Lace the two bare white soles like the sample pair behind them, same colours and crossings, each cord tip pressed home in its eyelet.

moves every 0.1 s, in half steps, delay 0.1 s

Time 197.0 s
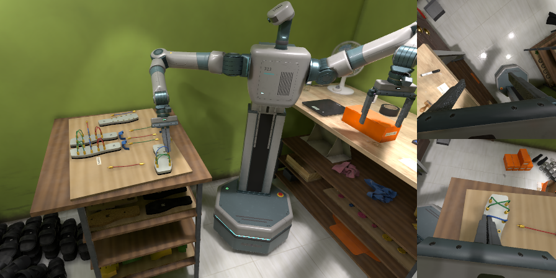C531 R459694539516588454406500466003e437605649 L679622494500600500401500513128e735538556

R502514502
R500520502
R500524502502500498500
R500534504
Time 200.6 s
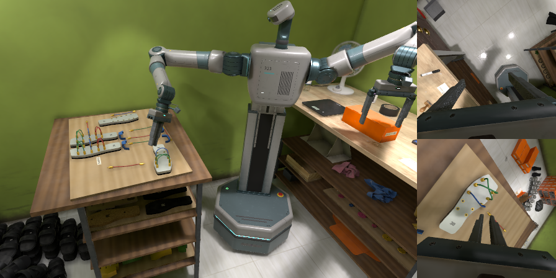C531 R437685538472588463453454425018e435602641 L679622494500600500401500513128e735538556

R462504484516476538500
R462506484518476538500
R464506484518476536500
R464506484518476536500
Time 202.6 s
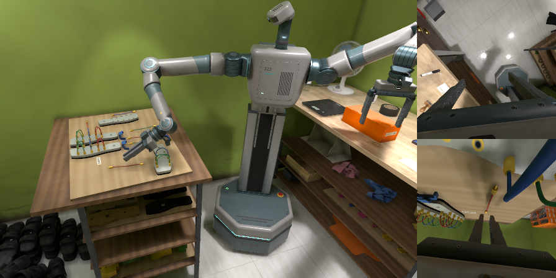C531 R407695524422558476529500404018e432607604 L679622494500600500401500513128e735538556

R478516492500504500500
R454534486500506500500
R440544484500508500500e506512458
R440542486500506500500e506510462
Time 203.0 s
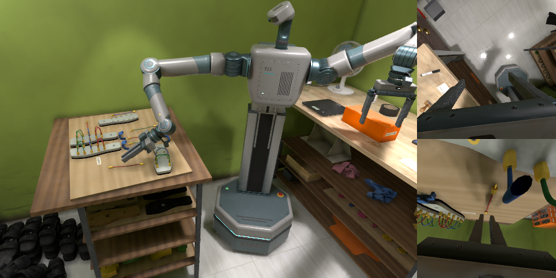C531 R403699522421557478527500404018e432608600 L680622494500600500401500513128e735538556

R452532488
R466522494
R484512498
R494502500
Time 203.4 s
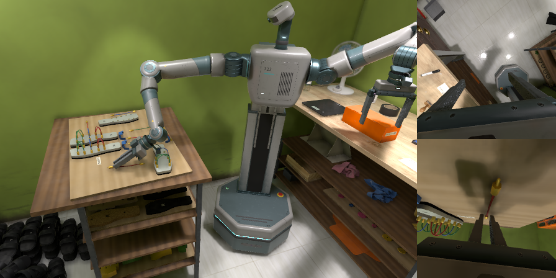C531 R394705520421557480525500403018e433610596 L679622494500600500401500513128e735538556

hold
hold
R500498502500500500482
hold
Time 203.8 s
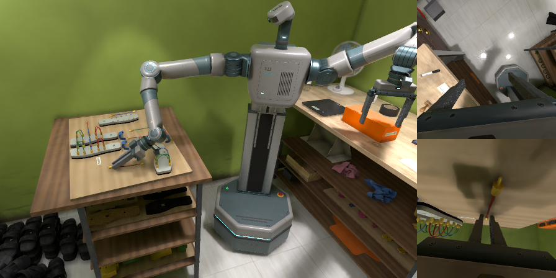C531 R394705520421557479525500403015e433610596 L679622494500600500401500513128e735538556

hold
hold
hold
hold
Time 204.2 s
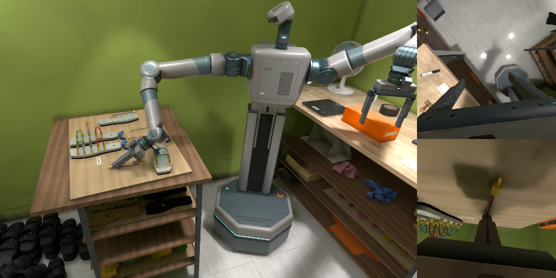C531 R394705520421557479525500403003e433610596 L679622494500600500401500513128e735538556

hold
R502474502500500498500
R502450502502500494500
R502426502504500484500
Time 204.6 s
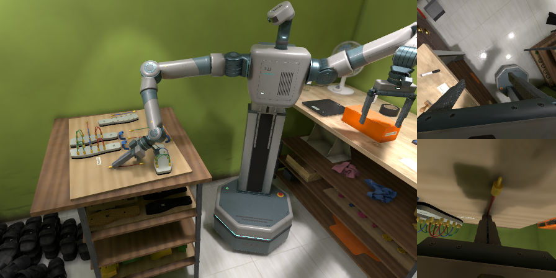C531 R394703520421558480525500403003e432608598 L679622494500600500401500513128e735538556

R504416502506500472500
R506412504506500464500
R508412504502498460500
R510418504494496458500
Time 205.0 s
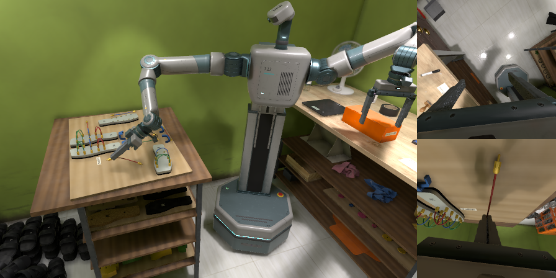C531 R394689520432571482525499403003e431602610 L679622494500600500401500513128e735538556

R512424506486496458500
R512430508482498460500
R514434510480500460500
R516436510480502460500
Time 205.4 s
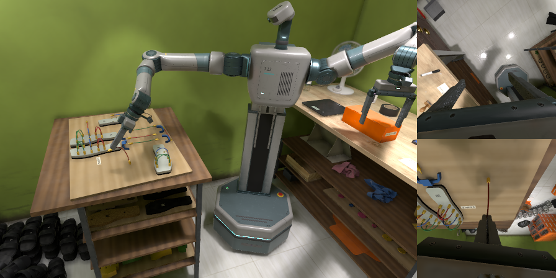C531 R396676521452584475525486404003e431600623 L679622494500600500401500513128e735538556

R520438512480504460500
R526440514482504460500
R530442516482506460500e508508540
R538450518484506460500e508512538
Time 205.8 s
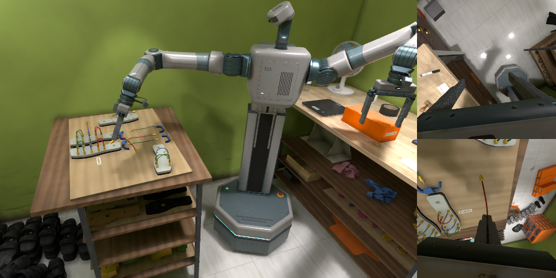C531 R399666523473590466517469406003e432601631 L679622494500600500401500513128e735538556

R544456522486508458500
R550466524488510458500
R552474526488512458500
R556486526490514458500
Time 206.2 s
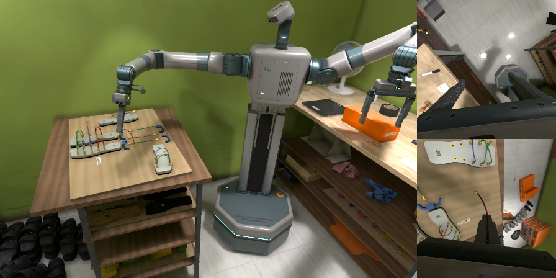C531 R407659527494591458503459409003e434603638 L679622494500600500401500513128e735538556

R562492528490514460500
R572496532486518464500
R582496538482522470500e528530580
R590498544476524474500e540540600
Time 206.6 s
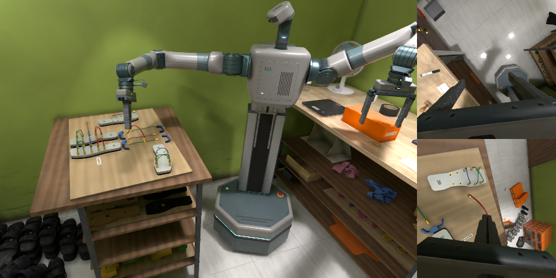C531 R418658531509587452484453413003e437606648 L679622494500600500401500513128e735538556

R596496544472524476500e550544610
R596498544472524478500e556542608
R594498542474524480500e560540602
R586498538480518486500
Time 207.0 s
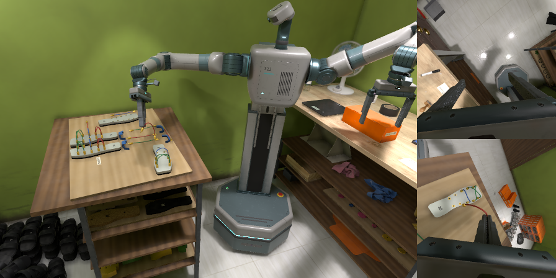C531 R434658539512576437464444426003e446613666 L679622494500600500401500513128e735538556

R574498532486512490500
R548498522
R524500512
hold
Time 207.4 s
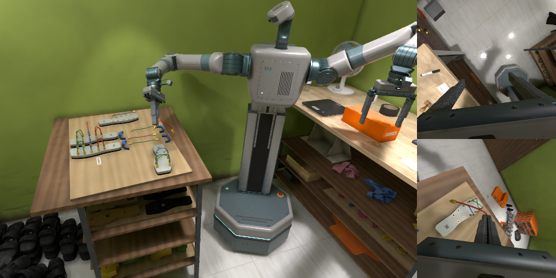C531 R445658544511570430456440433003e452615675 L680622494500600500401500513128e735538556

hold
hold
hold
hold
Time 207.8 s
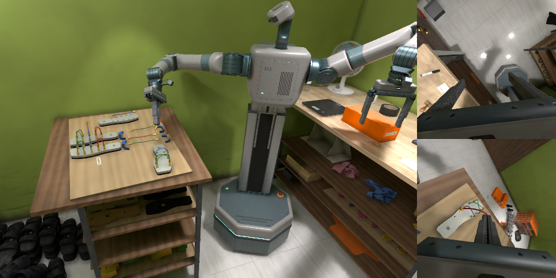C531 R445658544511571430456441433003e452615675 L679622494500600500401500513128e735538556

hold
hold
hold
hold
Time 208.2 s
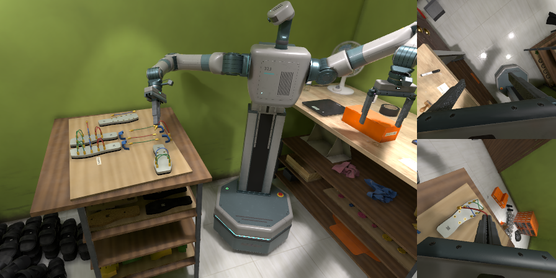C531 R445658544511571430456441433003e452615675 L679622494500600500401500513128e735538556

hold
hold
R502524502500500498500
R502552500502500496500e496506492
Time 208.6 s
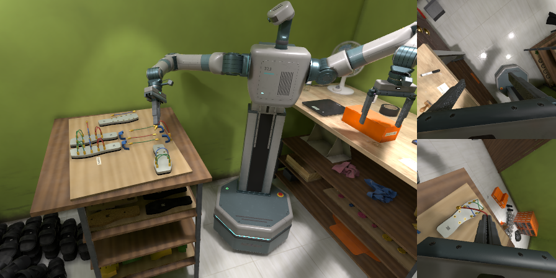C531 R445658544511571430456440433003e452615675 L679622494500600500401500513128e735538556

R500564500510500486500e486504480
R496560500518500476500e472494458
R496554500526500468500e462486444
R496554498528500466500e460484440
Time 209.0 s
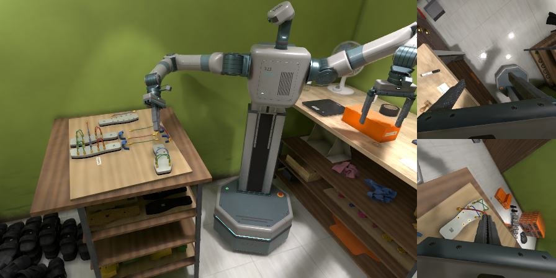C531 R445669544519574435450450429003e448615669 L679622494500600500401500513128e735538556

R498552498528500466500
R498552500528500466500
R498552500528500464500
R498552500528500466500
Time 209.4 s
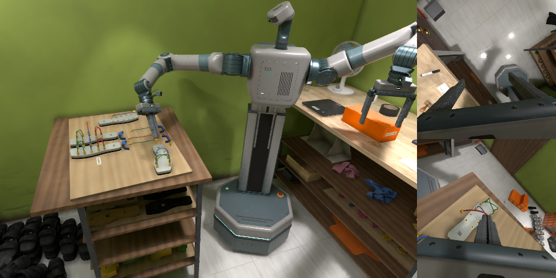C531 R444679543535578448442474423003e442612658 L679622494500600500401500513128e735538556

R496550498524500468500
R498548498522500474500
R498546500514500484500
R500542502
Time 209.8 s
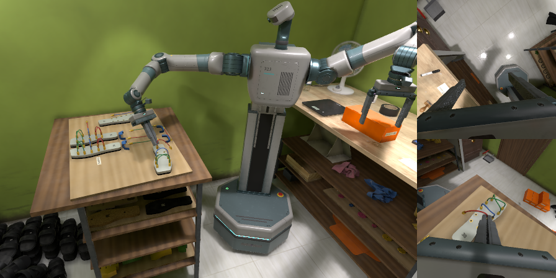C531 R444688542550576459440497420003e436610645 L679622494500600500401500513128e735538556

R500530502
hold
R502502502
hold
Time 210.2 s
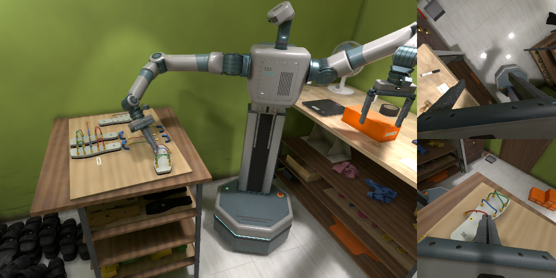C531 R443693543551576461440500420003e436609643 L679622494500600500401500513128e735538556

hold
R500502502
R498506502
R498510500
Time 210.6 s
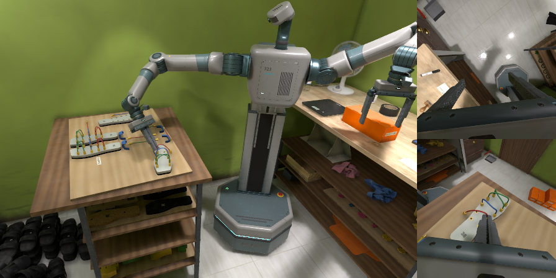C531 R443694543551576461440500420003e436609643 L679622494500600500401500513128e735538556

R500514500e494486484
R504520500502500506500
R506524502504500512500
R504532502e494484482
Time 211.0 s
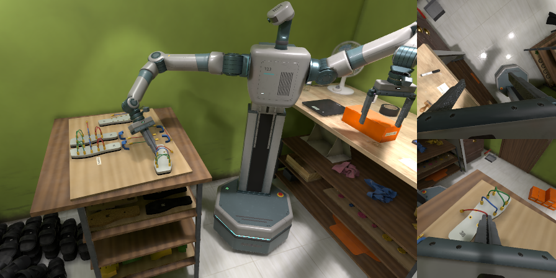C531 R443697542549578461439498420003e435607641 L679622494500600500401500513128e735538556

R502538504e492482474
R502536504502500504500e492484474
Re494488480
R502520504
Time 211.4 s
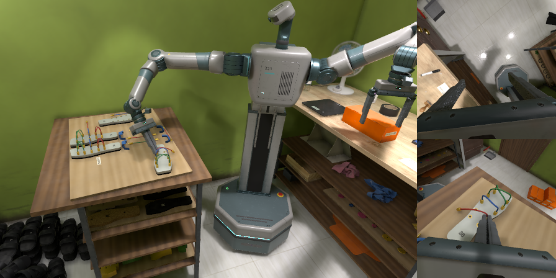C531 R443698542548578460439496421003e434605639 L680622494500600500401500513128e735538556

R502508504
R502506504
hold
R502506502
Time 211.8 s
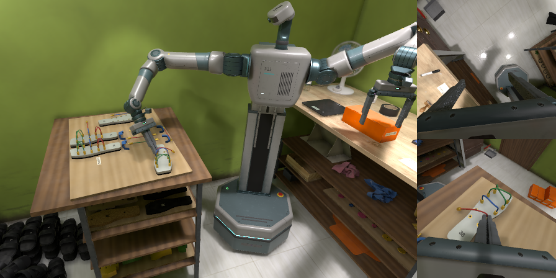C531 R443698542547579461440497420003e434604640 L679622494500600500401500513128e735538556

hold
hold
R502506502502500502516
hold
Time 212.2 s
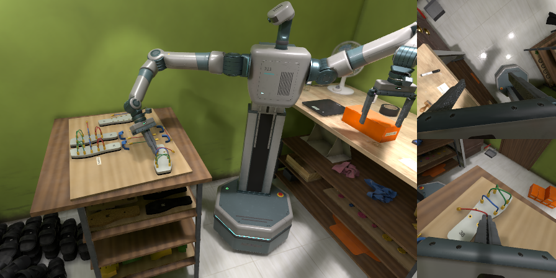C531 R443699543547579462440497420017e434604640 L680622494500600500401500513128e735538556

hold
R502498502500500500500
R500494504
R492476512
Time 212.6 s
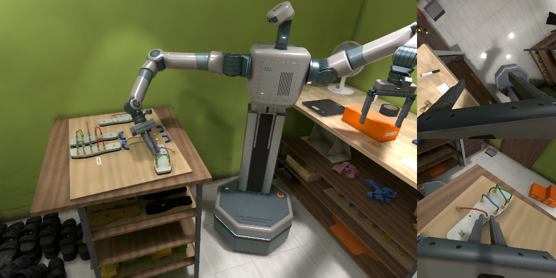C531 R443699543547580462440498420019e434604639 L679622494500600500401500513128e735538556

R484458520502502500500
R482452524508510496500
R488458522518520490500
R494466516524526486500
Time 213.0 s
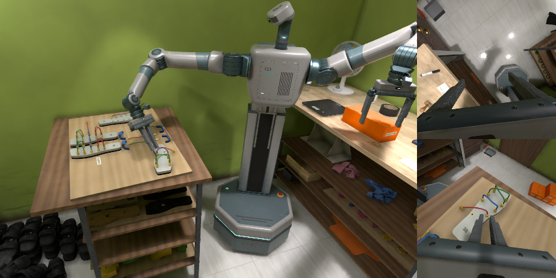C531 R441692546547580463435502424019e436604644 L679622494500600500401500513128e735538556

R498472512528530486500
R504476510528532486500
R510478512530532486500
R514478514530532486500
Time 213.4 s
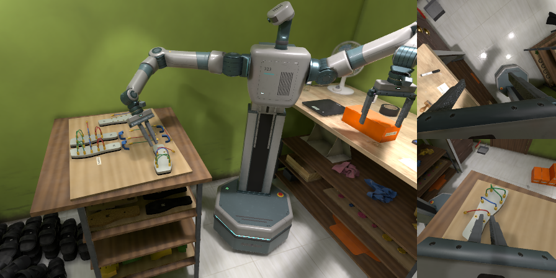C531 R441688548547582468423521439019e436602644 L679622494500600500401500513128e735538556

R516480516530532486500
R518484516530534486500
R518488516530534488500
R520492518530534488500
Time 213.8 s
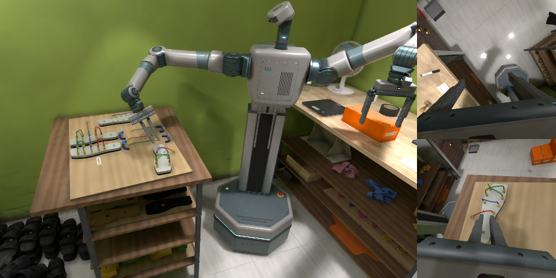C531 R443686550548584474415537461019e436600644 L679622494500600500401500513128e735538556

R520492518528532490500
R522496518530532490500
R522498518530532490500e502500496
R522500518530534490500
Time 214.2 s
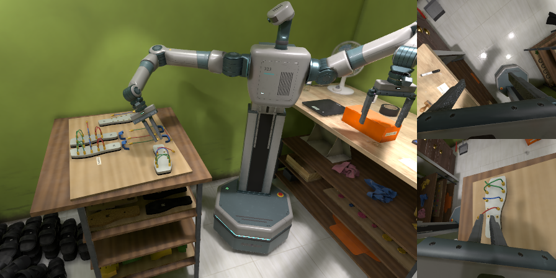C531 R447685553549585479413547486019e436599644 L679622494500600500401500513128e735538556

R520502518530534492500
R520502518528534492500
R520502518528532494500
R520504518524526494500
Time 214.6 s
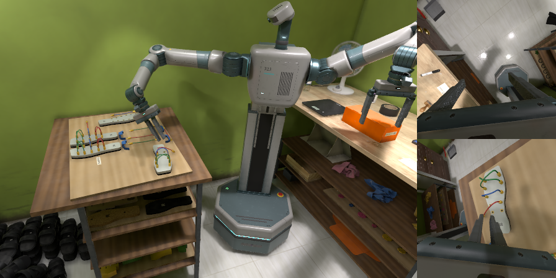C531 R450686556549586484415551513019e436599644 L679622494500600500401500513128e735538556

R520506518520522496500
hold
R508502508506506498500
hold
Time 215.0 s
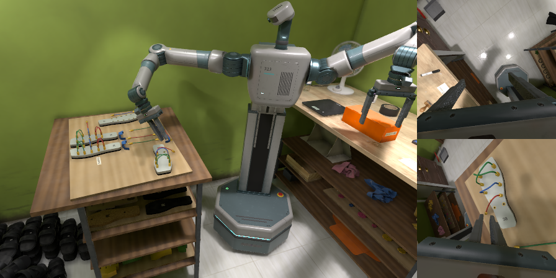C531 R452687558549586487418551526019e436598645 L679622494500600500401500513128e735538556

R504498502
hold
R504502502
R518522500500496502500
R532548498502492504500
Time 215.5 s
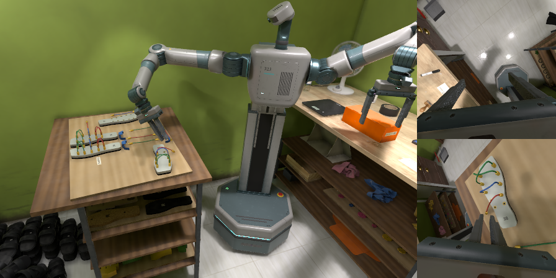C531 R453687558550586487418551526019e435598644 L679622494500600500401500513128e735538556

R540562494504492504500
R540564494504494504500
R532552496
R524538500
